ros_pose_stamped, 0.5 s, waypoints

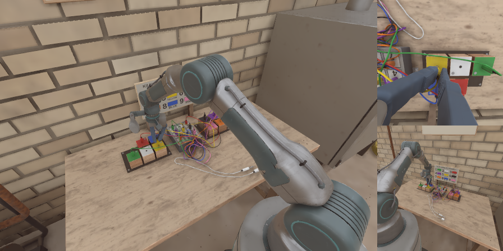R 708 125 116, 1 4 -100, 34 94 4, 7. Base. Camera 45 324 760, 66 -40 -64, -54 -84 -3
pose: {position: {x: 0.7075, y: 0.1249, z: 0.1161}, orientation: {x: 0.173, y: 0.985, z: 0.020, w: 0.003}}
gripper: {position: 0.0069}
base: {forward: 0.0000, left: 0.0000, turn_left: 0.000}

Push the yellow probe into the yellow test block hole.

pose: {position: {x: 0.7045, y: 0.1235, z: 0.0964}, orientation: {x: 0.173, y: 0.985, z: 0.020, w: 0.003}}
gripper: {position: 0.0003}
